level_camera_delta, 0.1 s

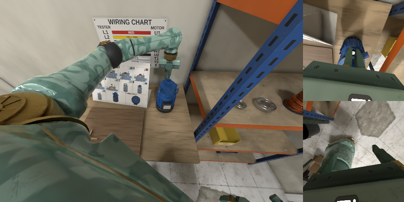R 350 606 -85, 0 100 -1, 73 -1 -68, 110. L 97 381 513, 0 100 0, 99 0 -13, 9. Base. Head 36 50. Camera 593, 0 77 64, 100 0 0

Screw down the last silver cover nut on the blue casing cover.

R500500500 L502500499500538500491 B500500500
